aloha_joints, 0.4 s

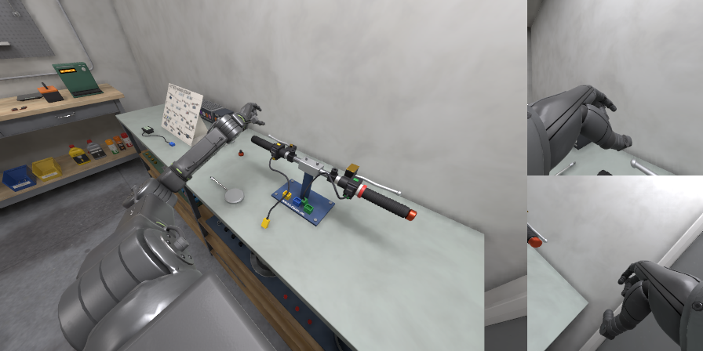R joints 19 102 -28 136 3 -26 95, 491 -288 241, 62 16 -77, 75 19 64, 31, tips 12 9 91, 13 69 91, 5 36 62, -8 34 55, -18 32 50. L joints 16 63 5 96 19 -34 79, 608 542 283, 86 -8 -51, -42 -69 -60, 32, tips 12 -8 105, 12 -70 105, 5 -36 63, -8 -34 55, -18 -33 50. Torso joints 732. Base. Head 43 40. Camera 115 62 552, 56 53 -64, 69 -73 0
[0.285, 1.097, 0.082, 1.668, 0.333, -0.600, 1.380, 0.40, 0.012, -0.008, 0.105, 0.012, -0.070, 0.105, 0.005, -0.036, 0.063, -0.008, -0.034, 0.055, -0.018, -0.033, 0.050, 0.333, 1.772, -0.494, 2.371, 0.050, -0.446, 1.657, 0.39, 0.012, 0.009, 0.091, 0.013, 0.069, 0.091, 0.005, 0.036, 0.062, -0.008, 0.034, 0.055, -0.018, 0.032, 0.050, 0.732, 0.000, 0.000, 0.000, 0.758, 0.695]

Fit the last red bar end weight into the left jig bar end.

[0.285, 1.095, 0.082, 1.673, 0.329, -0.606, 1.381, 0.40, 0.012, -0.008, 0.105, 0.012, -0.070, 0.105, 0.005, -0.036, 0.062, -0.008, -0.034, 0.055, -0.018, -0.033, 0.049, 0.340, 1.775, -0.504, 2.368, 0.042, -0.440, 1.666, 0.39, 0.013, 0.009, 0.091, 0.013, 0.070, 0.091, 0.005, 0.036, 0.062, -0.008, 0.034, 0.055, -0.018, 0.032, 0.049, 0.732, 0.014, 0.069, -0.003, 0.758, 0.695]
